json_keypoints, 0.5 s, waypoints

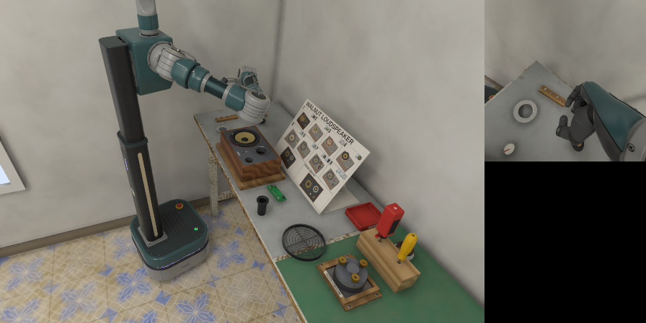R 415 -66 142, -1 -2 -100, 22 98 -2, 9, tips 17 29 106, 18 64 108, 6 43 74, -10 40 66, -21 39 60. Base. Camera -392 -1242 898, 47 63 -62, 82 -57 3
{"arm": {"points": [415.6, -63.9, 261.9, 411.3, -80.1, 142.1, 417.8, -51.4, 141.6], "thumb": [17.3, 29.1, 106.1], "index": [17.8, 63.8, 107.7], "middle": [6.2, 43.3, 74.1], "ring": [-9.9, 40.1, 66.3], "little": [-21.5, 38.9, 59.8]}, "base": [0.0, 0.0, 0.000]}

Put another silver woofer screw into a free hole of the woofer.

{"arm": {"points": [452.2, 6.8, 194.4, 450.9, 1.1, 73.8, 456.7, 28.6, 75.7], "thumb": [17.3, 30.2, 106.5], "index": [17.8, 62.6, 107.7], "middle": [6.3, 43.3, 74.5], "ring": [-9.9, 40.2, 66.6], "little": [-21.5, 38.9, 60.0]}}
